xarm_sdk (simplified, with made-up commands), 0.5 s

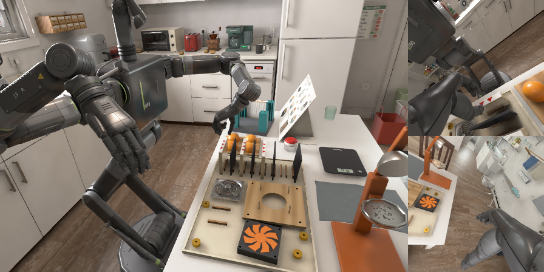R 276 -457 1159, 0 0 -100, 94 -35 0, 96, tips 15 -12 123, 21 106 124, 4 106 125, -13 107 122, -28 104 102. L 341 123 933, 0 0 -100, 99 13 0, 26, tips 15 -26 125, 24 -67 126, 7 -67 126, -10 -40 66, -21 -39 60. Base. Camera 600 -840 1452, -31 83 -47, 95 32 -6
right.set_servo_cartesian([275.5, -456.9, 1158.9, 180.0, 0.1, 69.8])
right.set_gripper_position(850)
right.move_thumb(14.9, -12.0, 123.1)
right.move_index(21.1, 105.6, 124.2)
right.move_middle(4.0, 106.3, 125.3)
right.move_ring(-12.5, 106.7, 121.6)
right.move_little(-28.1, 104.4, 102.2)
left.set_servo_cartesian([340.6, 122.9, 932.9, 179.9, 0.2, 97.3])
left.set_gripper_position(230)
left.move_thumb(14.6, -26.2, 124.9)
left.move_index(23.6, -67.1, 125.6)
left.move_middle(6.7, -67.2, 126.0)
left.move_ring(-9.9, -40.0, 66.1)
left.move_little(-21.0, -38.7, 59.7)
base.move(0.0, 0.0, 0.0)

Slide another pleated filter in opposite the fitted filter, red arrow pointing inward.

right.set_servo_cartesian([275.7, -456.4, 1159.2, 180.0, 0.1, 69.8])
left.set_servo_cartesian([337.5, 102.3, 907.9, 179.9, 0.0, 93.8])
left.set_gripper_position(234)
left.move_thumb(14.7, -25.4, 124.9)
left.move_ring(-9.9, -40.0, 66.0)
left.move_little(-20.7, -38.6, 59.8)
base.move(-0.1, 0.1, 0.0)
